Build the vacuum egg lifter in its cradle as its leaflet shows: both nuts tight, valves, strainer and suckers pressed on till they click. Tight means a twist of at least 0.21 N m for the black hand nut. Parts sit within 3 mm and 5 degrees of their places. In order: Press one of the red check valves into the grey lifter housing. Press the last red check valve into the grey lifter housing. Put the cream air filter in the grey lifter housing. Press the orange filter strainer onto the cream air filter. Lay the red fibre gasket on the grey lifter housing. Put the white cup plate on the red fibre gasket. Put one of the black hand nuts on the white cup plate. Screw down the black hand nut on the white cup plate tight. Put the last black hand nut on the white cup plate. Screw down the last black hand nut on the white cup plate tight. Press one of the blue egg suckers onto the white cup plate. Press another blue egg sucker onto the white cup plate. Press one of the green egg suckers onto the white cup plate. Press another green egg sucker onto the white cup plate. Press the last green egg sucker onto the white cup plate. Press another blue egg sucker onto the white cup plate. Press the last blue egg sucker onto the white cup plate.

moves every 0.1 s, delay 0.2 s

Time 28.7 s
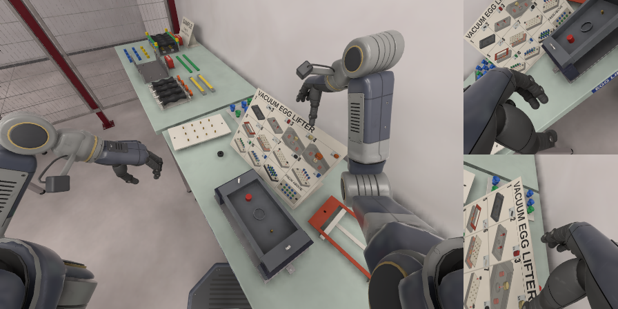C552 R557586364501600499492501600096t515488623i521606624m504606625r487607622l472604602e581598300 L440604312500600500410500456038t515480625i524427625m506426625r490460566l479461560e381591247 E500552

R530509529498497505500e539470489
R542510527499501507500e539467485
R552509523500506508500e536468481
R559507518501510508500e531470480
R559504512502512508500e526473480
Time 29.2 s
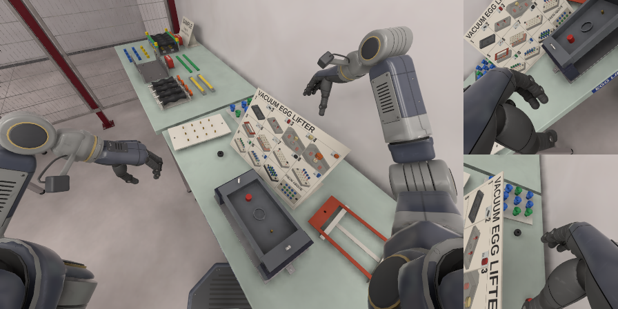C552 R572590380494600495487504599096t515488623i521606624m504606625r487607622l472604602e600583296 L440604312500600500410500456038t515480625i524427625m506426625r490460566l479461560e381591246 E500552

R552501507503511506500e519479484
R538499503503509503500e512486489
R520499501502505501500e506493494
R506499500e502497498
hold
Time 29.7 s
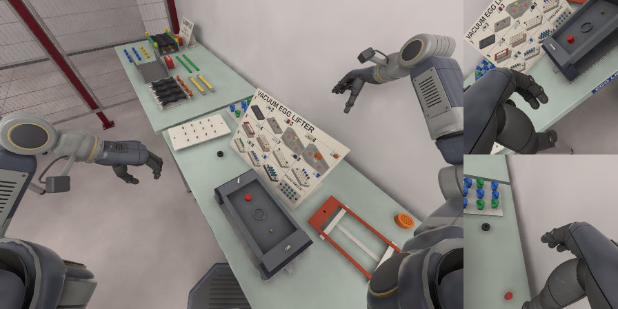C552 R597592386483599500504501600096t515488623i521606624m504606625r487607622l472604602e612570287 L440604312500600500410500456038t515480625i524427625m506426625r490460566l479461560e380591246 E500552

hold
hold
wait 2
R499499498
R499499497
hold
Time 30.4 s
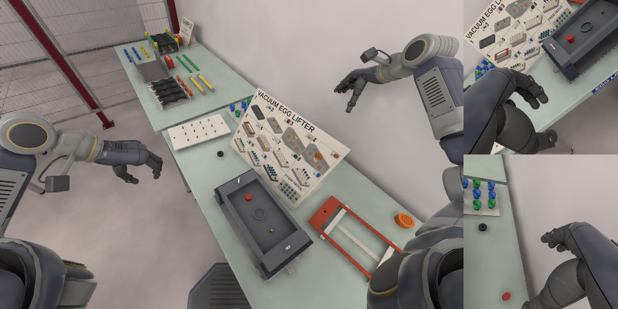C552 R598592386483599501505500600096t515488623i521606624m504606625r487607622l472604602e613569287 L440604312500600500410500456038t515480625i524427625m506426625r490460566l479461560e380591247 E500552

hold
R500499499
hold
Rr500499500
Ri501500500m501500500r500482501l500495503
Ri502500500r501452490l503467506
Ri502500500m502500500r502438461l507440489
Rr502458450l507444459
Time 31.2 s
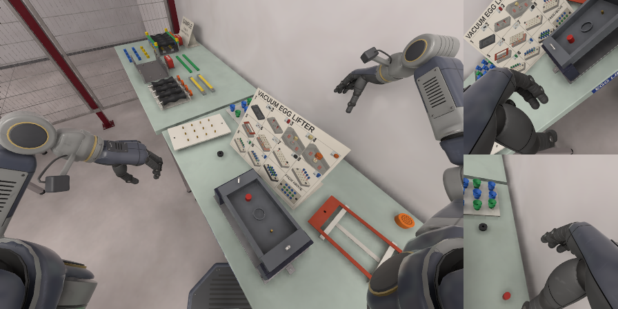C552 R598592386483599501505500600096t515488623i522605624m505606625r488594623l472600605e614569286 L440604312500600500410500456038t515480625i524427625m506426625r490460566l479461560e380591247 E500552

Rr501485463l502473455
Rr501499482l501495474
Rl500501493
R499500499t500503501i500494501m500497500r500500495l501501496
R497510500t500511501i500485501m500488500
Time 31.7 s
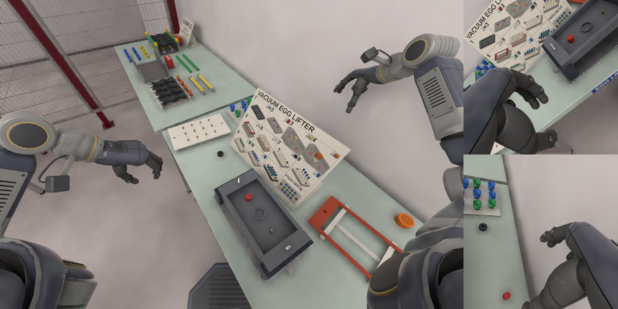C552 R598592386483599501505500600096t515488623i523606624m506606625r490540571l478539564e614569286 L440604312500600500410500456038t515480625i524427625m506426625r490460566l479461560e380591247 E500552

R494522501t500512501i501486501m500488500r500500499
R497535501t500512500i501489500m500488500l500500499
R502545501t500511500i500489500m500488500
R506551501t500513500i500489500m500488500e495524495
R507551500t500513500i500489500m500488500e495522495
